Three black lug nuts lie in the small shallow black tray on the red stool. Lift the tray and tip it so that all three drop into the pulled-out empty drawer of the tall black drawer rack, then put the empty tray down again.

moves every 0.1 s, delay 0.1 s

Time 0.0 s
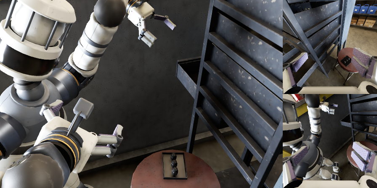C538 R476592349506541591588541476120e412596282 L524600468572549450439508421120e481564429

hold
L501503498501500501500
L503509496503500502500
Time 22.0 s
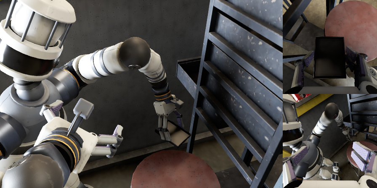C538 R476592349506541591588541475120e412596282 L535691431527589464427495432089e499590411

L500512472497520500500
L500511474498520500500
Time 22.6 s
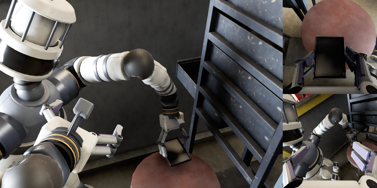C538 R476592349507541591588541475120e412595282 L535698415509587452405493469089e502597408

L498512482499519499500
L498512484499518499500
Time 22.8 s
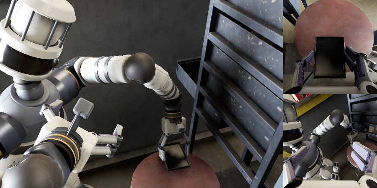C538 R476592349506541591588541476120e412596282 L535701411503587451402494482089e503600407

L498513487499516499500
L499511493500510499500
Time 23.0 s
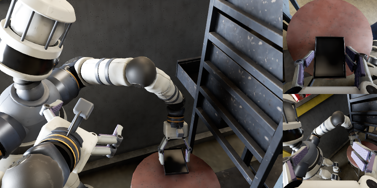C538 R476592349506541591588541475120e412596282 L534703408498587450400494493089e503601407

L500508498
L500504500
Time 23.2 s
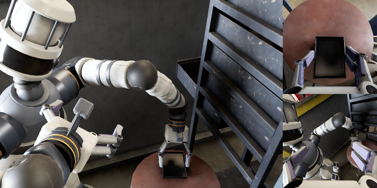C538 R476592349507541591588541475120e412596282 L534705406494587450400494501089e504604407

hold
hold
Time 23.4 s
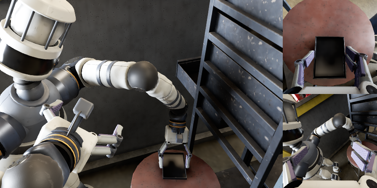C538 R476592349506541591588541476120e412595282 L534706406494587451400495502089e504604407

L500501500500500500531
hold
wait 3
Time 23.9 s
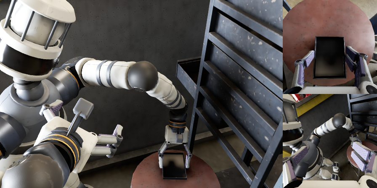C538 R476592349506541591588541476120e412596282 L534706406494587451400494502096e504604407

hold
hold
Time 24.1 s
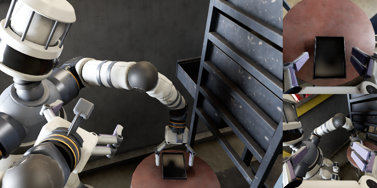C538 R476592349506541591588541476120e412596282 L534706406494587451400494502120e504605407

hold
L500497501
L500492503
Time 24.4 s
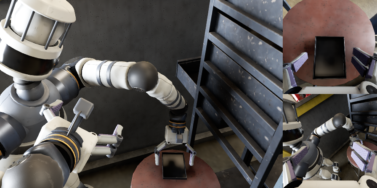C538 R476592349506541591588541476120e412596282 L534706406494587451400494502120e504604407

L501483508e496490500
L501472514e495484503
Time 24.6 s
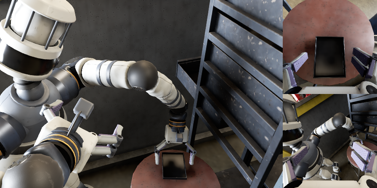C538 R476592349506541591588541476120e412596282 L534705407495587451400495502120e504603407

L502464517e493478505
L502462518e493476508
